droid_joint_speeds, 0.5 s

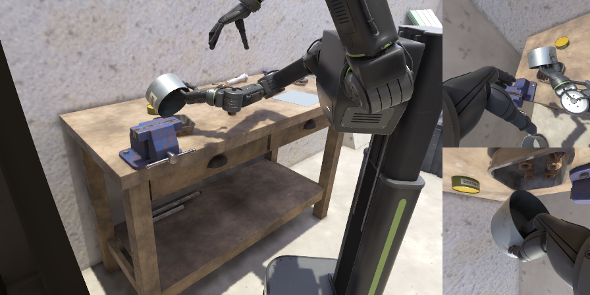R joints 43 43 -65 116 -38 -76 -52, 582 -215 1047, 66 -55 52, 75 39 -54, 0, tips 12 33 103, 18 43 105, 3 42 104, -10 46 102, -22 51 91. L joints 153 6 -111 104 112 -68 89, 405 -73 1207, 0 0 -100, -100 0 0, 81, tips 13 10 103, 18 -89 104, 3 -90 105, -11 -90 102, -24 -88 86. Torso joints 718. Camera 350 855 1342, 7 -89 -45, -100 -9 1

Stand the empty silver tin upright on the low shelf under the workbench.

[-0.27, 0.04, 0.29, 0.26, 0.04, 0.29, 0.42, 1.00, 0.000, 0.000, 0.000, 0.000, 0.000, 0.000, 0.000, 0.000, 0.000, 0.000, 0.000, 0.000, 0.000, 0.000, 0.000, 0.00, 0.00, 0.00, 0.00, 0.00, 0.00, 0.00, 0.00, 0.000, 0.000, 0.000, 0.000, 0.000, 0.000, 0.000, 0.000, 0.000, 0.000, 0.000, 0.000, 0.000, 0.000, 0.000, -0.001]
